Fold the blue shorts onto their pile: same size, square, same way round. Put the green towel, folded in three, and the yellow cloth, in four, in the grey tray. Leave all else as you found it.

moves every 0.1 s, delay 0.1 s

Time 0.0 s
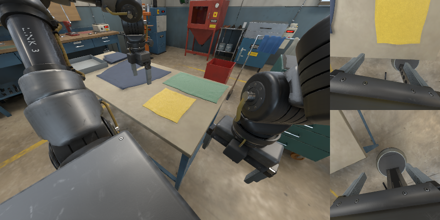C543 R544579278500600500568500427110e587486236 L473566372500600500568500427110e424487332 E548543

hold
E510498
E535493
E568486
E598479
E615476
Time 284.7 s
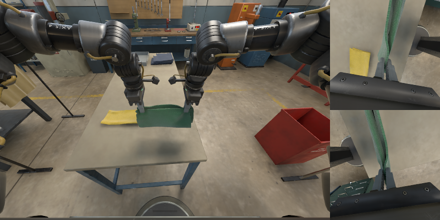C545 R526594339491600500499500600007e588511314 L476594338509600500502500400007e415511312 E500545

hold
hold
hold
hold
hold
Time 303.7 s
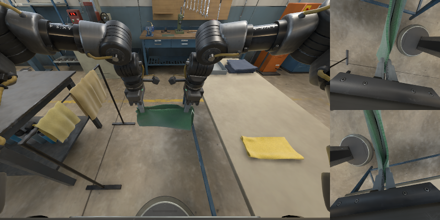C545 R527594339492600500498500600007e587511314 L476594338509600500502500400007e415511311 E500545

hold
hold
hold
hold
B500500500
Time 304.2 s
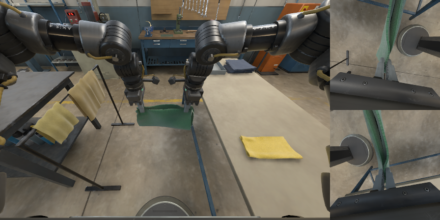C545 R526594339492600500498500600007e587511314 L476594338509600500502500400007e415511312 E500545

hold
hold
hold
hold
hold
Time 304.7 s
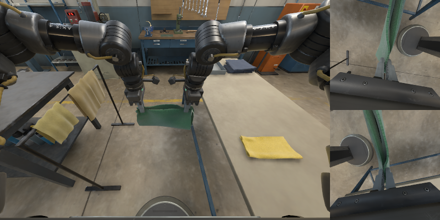C545 R526594339492600500498500600007e587511314 L476594338509600500502500400007e415511312 E500545

B502500500
B505500500
B509500501
B512500503
B515500504
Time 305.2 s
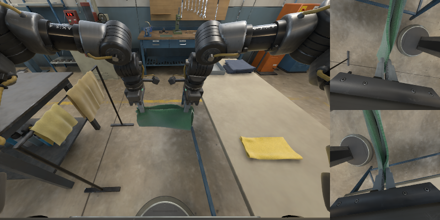C545 R526594339492600500498500600007e587511314 L476594338509600501502500400007e415511312 E500545

B519500504
B523500504
B526500505
B530501506
B533501507
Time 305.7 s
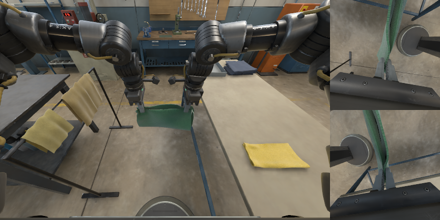C545 R526594339492600500498500600007e587511313 L476594338509600501502500400007e415511311 E500545

B536501507
B539501505
B543501505
B546501504
B549501504
